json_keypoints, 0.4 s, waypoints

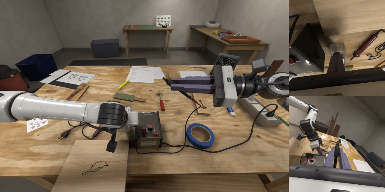R 497 -107 248, 34 92 -19, 91 -28 29, 18. L 504 89 31, 57 2 -82, -4 100 0, 0. Base. Head 0 39. Camera 156 0 470, 78 0 -63, 0 -100 0
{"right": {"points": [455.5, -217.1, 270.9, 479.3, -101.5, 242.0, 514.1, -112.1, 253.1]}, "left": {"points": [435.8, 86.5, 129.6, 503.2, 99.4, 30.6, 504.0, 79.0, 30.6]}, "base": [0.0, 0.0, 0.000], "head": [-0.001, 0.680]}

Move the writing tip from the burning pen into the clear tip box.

{"right": {"points": [455.3, -217.0, 271.1, 487.4, -103.9, 245.0, 505.6, -109.5, 250.8]}, "left": {"points": [435.3, 86.6, 125.4, 502.6, 99.0, 26.3, 503.4, 79.0, 26.4]}, "base": [0.0, -0.1, 0.000], "head": [0.000, 0.679]}
